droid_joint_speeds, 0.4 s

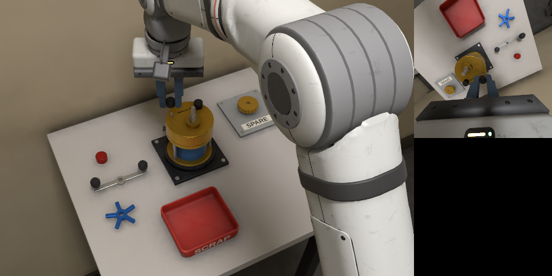R joints 0 31 85 0 64 -157, 649 -1 147, 0 0 -100, 40 92 0, 16. Torso joints 368. Camera 92 220 763, 56 -30 -77, -44 -90 3

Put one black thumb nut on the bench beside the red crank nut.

[-0.05, 0.03, -0.17, 0.00, 0.13, 2.23, 1.00, 0.000]
